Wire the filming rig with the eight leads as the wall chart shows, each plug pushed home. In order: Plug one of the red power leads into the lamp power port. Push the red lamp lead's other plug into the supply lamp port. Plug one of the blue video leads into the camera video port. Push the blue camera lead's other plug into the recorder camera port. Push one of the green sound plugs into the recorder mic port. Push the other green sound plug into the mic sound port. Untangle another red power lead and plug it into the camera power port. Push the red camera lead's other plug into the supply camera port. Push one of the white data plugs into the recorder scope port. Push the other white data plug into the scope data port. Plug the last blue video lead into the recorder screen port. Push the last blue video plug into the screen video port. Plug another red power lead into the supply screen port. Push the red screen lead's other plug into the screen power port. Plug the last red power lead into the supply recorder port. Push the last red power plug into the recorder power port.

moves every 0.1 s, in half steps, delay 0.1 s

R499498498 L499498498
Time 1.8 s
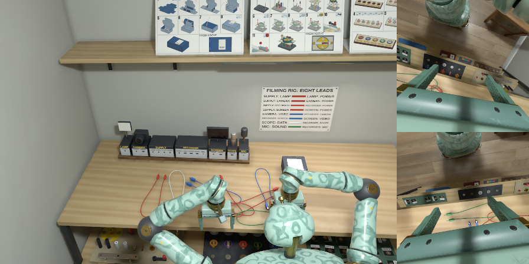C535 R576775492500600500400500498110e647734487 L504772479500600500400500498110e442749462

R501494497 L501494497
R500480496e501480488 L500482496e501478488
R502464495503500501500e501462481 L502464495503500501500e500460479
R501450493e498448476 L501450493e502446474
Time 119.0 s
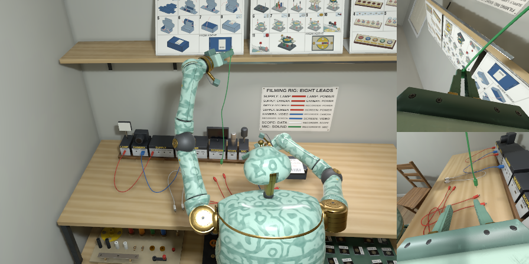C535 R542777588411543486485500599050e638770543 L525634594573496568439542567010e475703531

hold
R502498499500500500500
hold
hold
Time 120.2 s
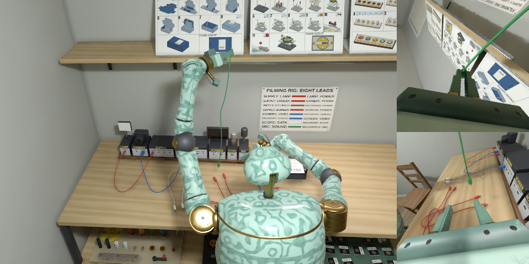C535 R541777588411543486484500599050e637770543 L525634594573496568439542567010e474702531

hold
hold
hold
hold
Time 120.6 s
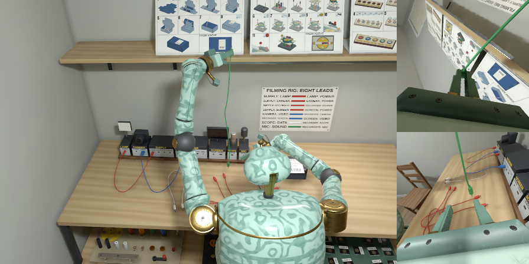C535 R541777588411543486484500599050e637770543 L525634594573496568439542567010e474702531

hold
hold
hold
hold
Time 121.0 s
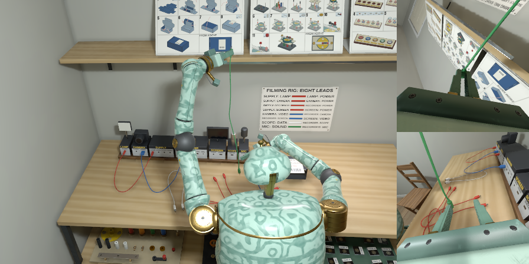C535 R541777588411543486484500599050e637770543 L525634594573496568439542567010e474702531

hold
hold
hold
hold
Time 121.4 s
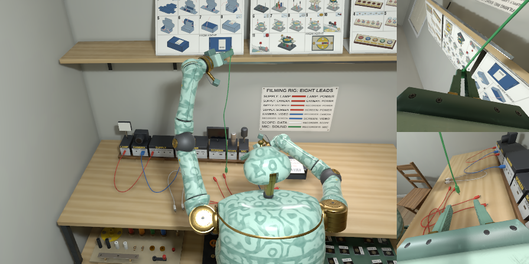C535 R541777588411543486484500599050e637770543 L525634594573496568439542567010e474702531

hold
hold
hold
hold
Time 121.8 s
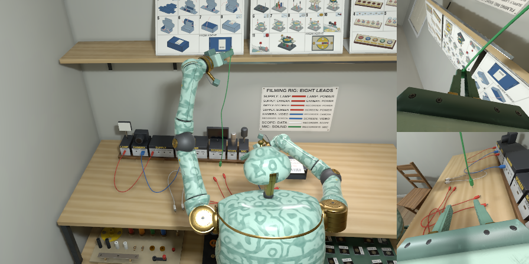C535 R541777588411543486484500599050e637770543 L525634594573496568439542567010e474702531

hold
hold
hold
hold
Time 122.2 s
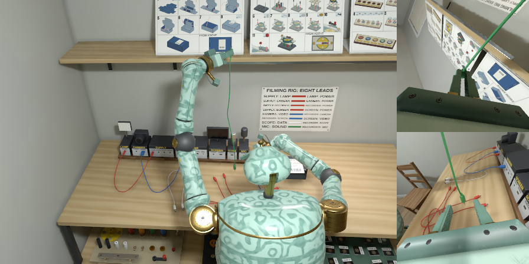C535 R541777588411543486484500599050e637770543 L525634594573496568439542567010e474702531

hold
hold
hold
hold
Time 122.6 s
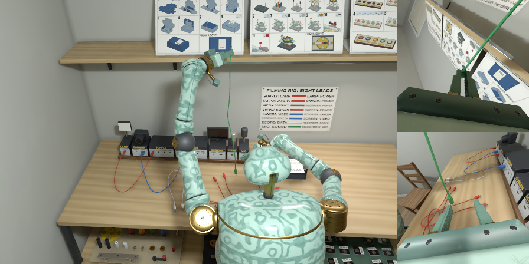C535 R541777588411543486484500599050e637770543 L525634594573496568439542567010e474702531

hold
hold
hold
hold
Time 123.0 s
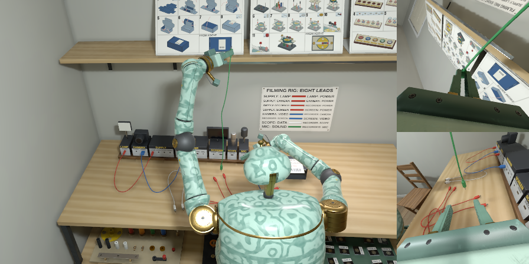C535 R541777588411543486484500599050e637770543 L525634594573496568439542567010e474702531

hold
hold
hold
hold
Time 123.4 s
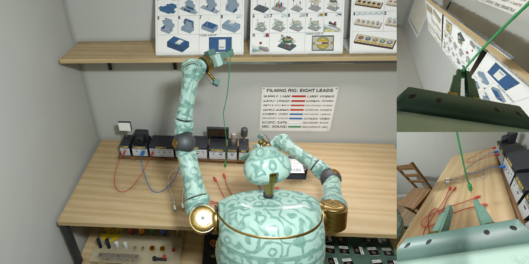C535 R541777588411543486484500599050e637770543 L525634594573496568439542567010e474702531

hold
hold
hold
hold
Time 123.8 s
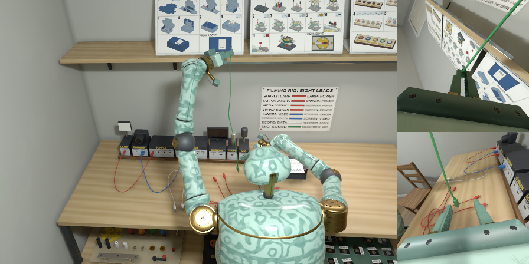C535 R541777588411543486484500599050e637770543 L525634594573496568439542567010e474702531

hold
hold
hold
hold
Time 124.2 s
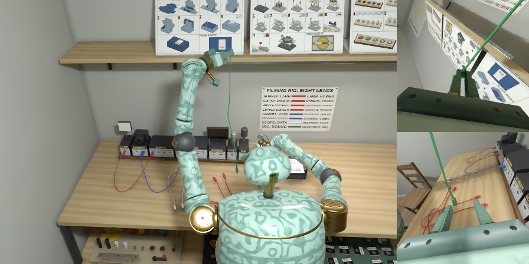C535 R541777588411543486484500599050e637770543 L525634594573496568439542567010e474702531

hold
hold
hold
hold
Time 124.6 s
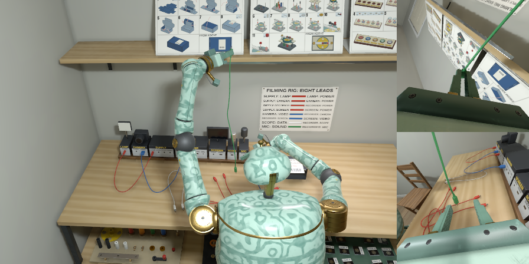C535 R541777588411543486484500599050e637770543 L525634594573496568439542567010e474702531

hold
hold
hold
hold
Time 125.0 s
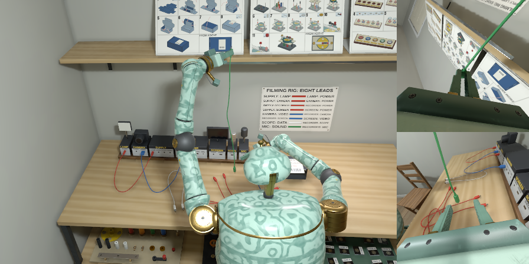C535 R541777588411543486484500599050e637770543 L525634594573496568439542567010e474702531

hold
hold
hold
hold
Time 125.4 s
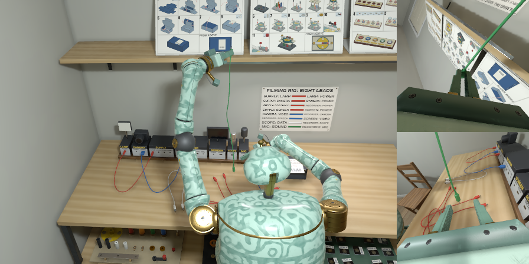C535 R541777588411543486484500599050e637770543 L525634594573496568439542567010e474702531

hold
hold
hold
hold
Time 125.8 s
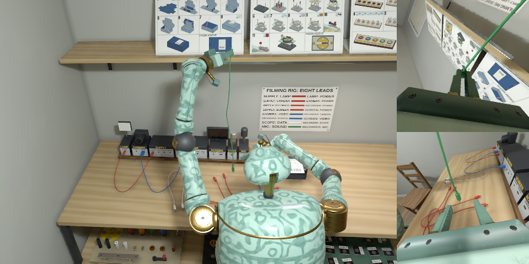C535 R541777588411543486484500599050e637770543 L525634594573496568439542567010e474702531

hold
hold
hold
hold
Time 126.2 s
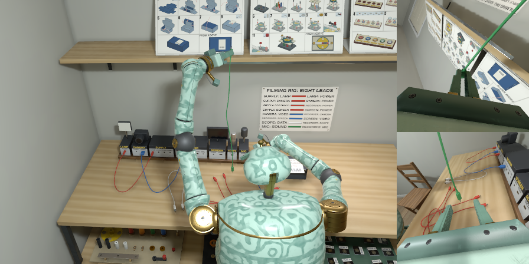C535 R541777588411543486484500599050e637770543 L525634594573496568439542567010e474702531

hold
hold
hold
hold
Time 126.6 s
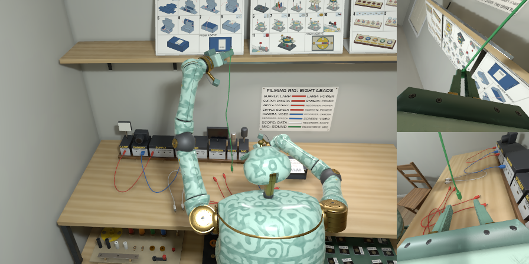C535 R541777588411543486484500599050e637770543 L525634594573496568439542567010e474702531

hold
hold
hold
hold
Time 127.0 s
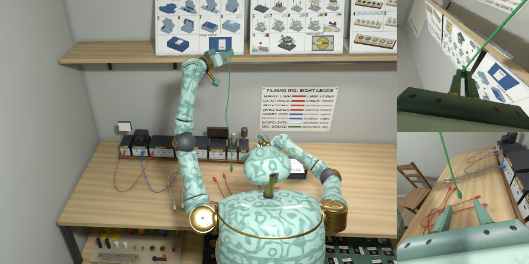C535 R541777588411543486484500599050e637770543 L525634594573496568439542567010e474702531

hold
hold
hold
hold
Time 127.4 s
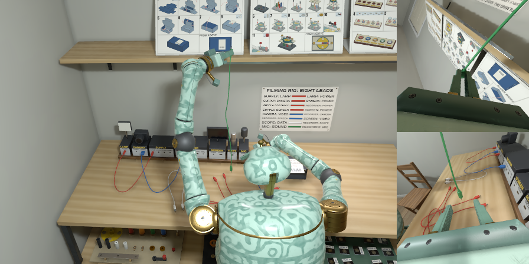C535 R541777588411543486484500599050e637770543 L525634594573496568439542567010e474702531

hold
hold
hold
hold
R493500495502508499500
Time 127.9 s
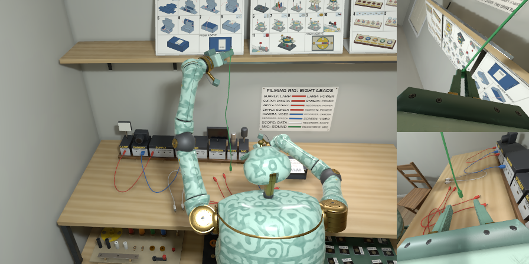C535 R541777588411543486484500599050e637770543 L525634594573496568439542567010e474702531

R485502492501516497500
R471506488502530495500
R460508485503540494500
R465506485504534495500
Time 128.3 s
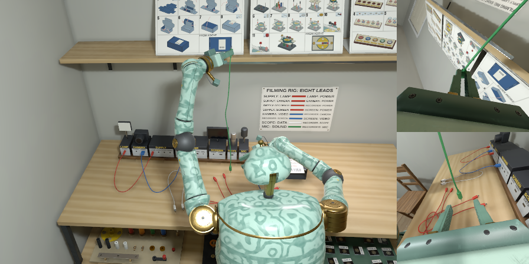C535 R537778587411545497496500600050e640770542 L525634594573496568439542567010e474702531

R474504489502522499500e506478499
R481504494502516499500e505462504
R476502490502512499500e503428510
R474502489502512499500e497374515
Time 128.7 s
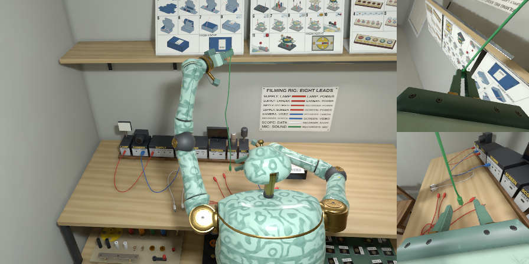C535 R531780585413546514515498599050e642765542 L525634594573496568439542567010e474702531

R480504497500514500500e476332511 L499498498
R480512504499516498500e442326502
R481510510501516497500
R485510510
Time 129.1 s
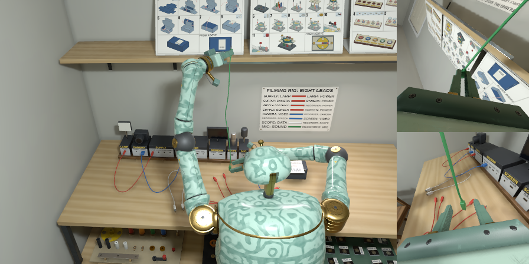C535 R525781583414547522524498597050e636734544 L525634594573496568439542567010e474702531

R491506505
R496504502
R499500498502500499460
R498498496502500499460
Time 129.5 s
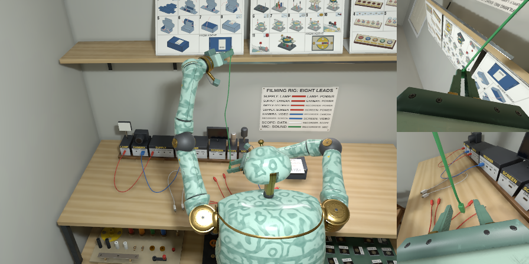C535 R523783585416547526528497596050e630727544 L525634594573496568439542567010e474702531

R499498498500500500462
hold
hold
hold
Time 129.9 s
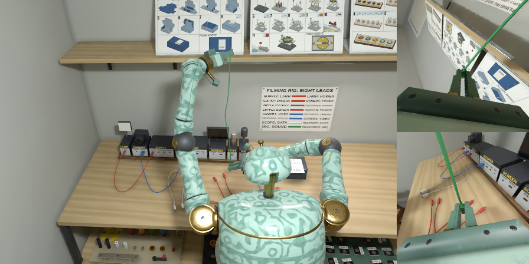C535 R523783585416548526528497596010e630726544 L525634594573496568439542567010e474702531

hold
hold
hold
R502502499503496494500 L497518504496498502500
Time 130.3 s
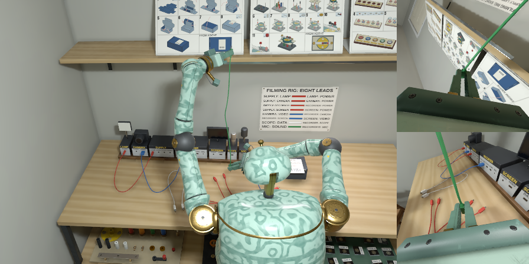C535 R523783585416548526528497596010e630726544 L525634594573496568439542567010e474702531

R505504504507490487500e509522504 L490542512494496506500
R511508512514480475500e508532507 L482584526488496511500
R516510517521470466500e499526507 L476620536482496517500
R519510522523468463500 L471640538478494519500
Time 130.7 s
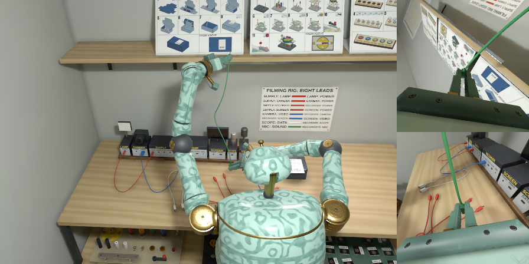C535 R524784586419554523520489597010e631730545 L523643597571502570436543564010e470708534

R519508522524468464500 L468642538476494519500
R519508524527470465500 L470640537476496519500
R519508524528472467500 L470640537475494518500
R520506525529474469500 L469640535475494518500
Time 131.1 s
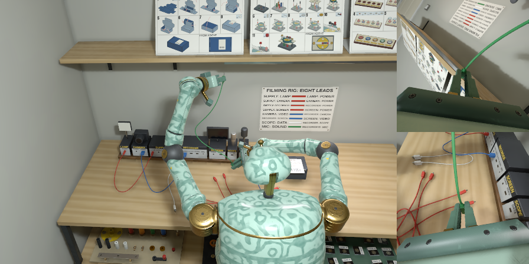C535 R528787591431570517492470595010e628733546 L517673605566522571428543554010e460723537

R520504525530474471500 L468638533477494517500
R521502527530474471500 L467640531476494515500
R520502528529474473500 L466642530476492515500
R520500528527474474500 L467638527476492515500
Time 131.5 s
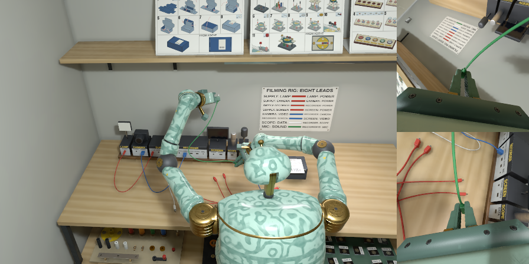C535 R532788597444580521466455582010e623731547 L510703612559542569420543543010e452737537

R520498528527474474500 L468640524476494515500
R520494528526474472500 L464638522476492515500
R520494528525472471500 L462640518477492517500
R521492527526470468500 L459640513479492516500
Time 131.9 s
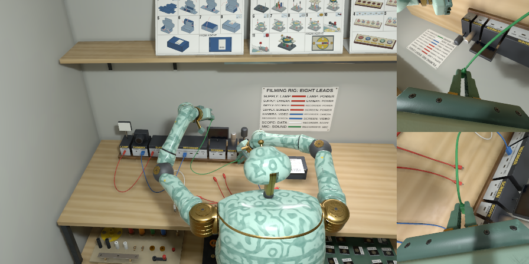C535 R536788603455585528443449564010e620730547 L503733618550559563414540531010e448748536

R522490529527466465500 L460640510479490516500
R521490532530464463500 L459640508480490518500
R520494533531466465500 L462640509480490518500
R518506533532468471500 L465640512481490515500
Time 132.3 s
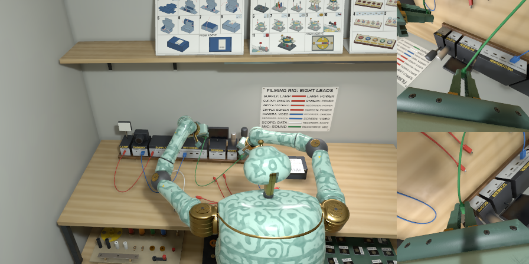C535 R540787609469588537418456536010e616729547 L494763620538573556408534519010e445758533

R515522533529470478500 L472634515483492511500
R512550530518482488500 L484618517
R507570526509494495500 L495596521496498502500
R502562517 L500564516
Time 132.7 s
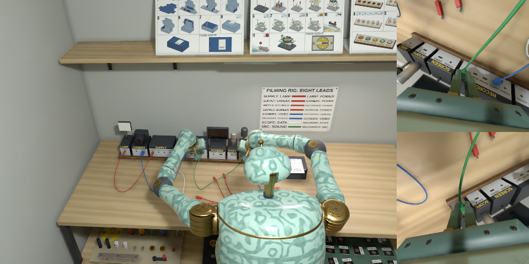C535 R543792616475584548407466511010e615732548 L488792624530582549405528511010e447767533

R500540509 L503538510
R501518502 L502514504
hold
hold
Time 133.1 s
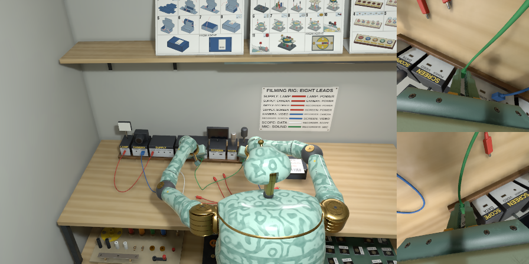C535 R544802619475583549406466510010e613739549 L488802626529583548404528511010e449771533

hold
hold
hold
hold
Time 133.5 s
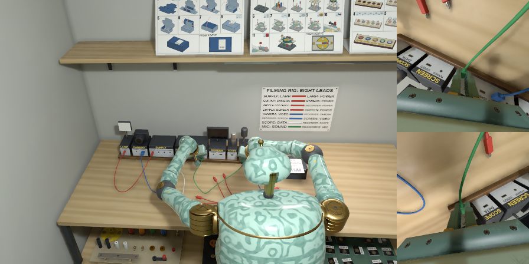C535 R544802619475583549407466511010e614739549 L488802626529583548404528511010e449771533

hold
hold
hold
hold
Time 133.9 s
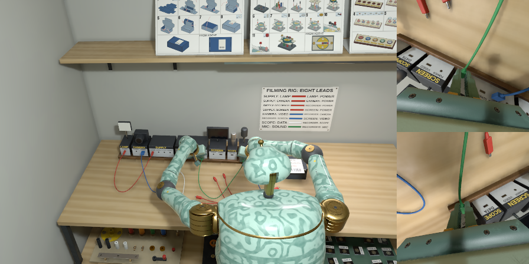C535 R544802619475583549407466511010e614739549 L488802626529582548404528511010e449771533

hold
R501500502 L503500501
R504500507498498501500 L505500504
R505500513 L504500512
R505500518 L505498518
R504500516 L504498516503498501500
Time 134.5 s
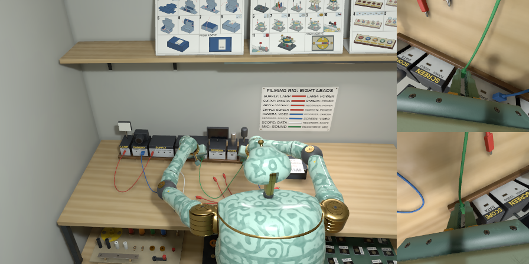C535 R544802621474584548407466510010e613740549 L489802628529583548404528511010e451771534

R501498511 L501498511
R500498504 L500498504500500500500
hold
hold
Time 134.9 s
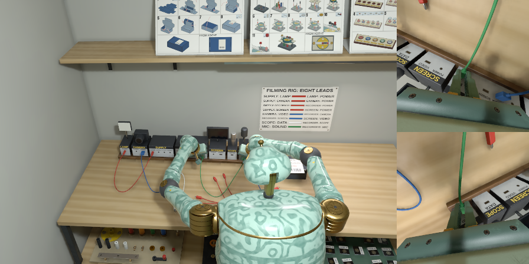C535 R545802624474584548407466510010e612742549 L489802630529582549404527510010e453771536

hold
L501498506
L502498512
L502498517
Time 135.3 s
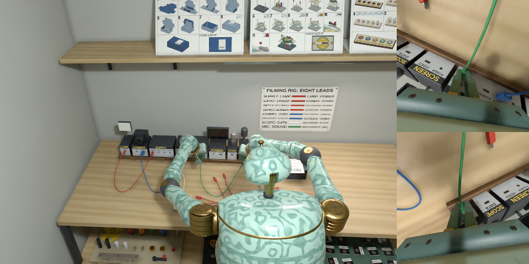C535 R545802624475584548407466510010e612742549 L489802631529583548404527510010e454770536

L502498517
hold
hold
hold
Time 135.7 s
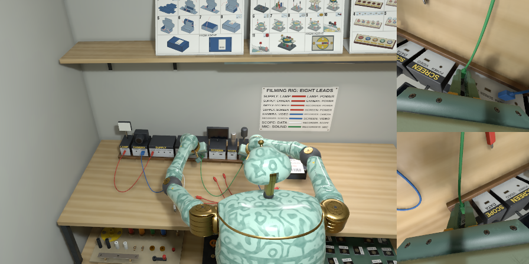C535 R545802623475584548407466510010e612742549 L489802633529583548404527510010e456769538

L501498506
L502498508
hold
hold
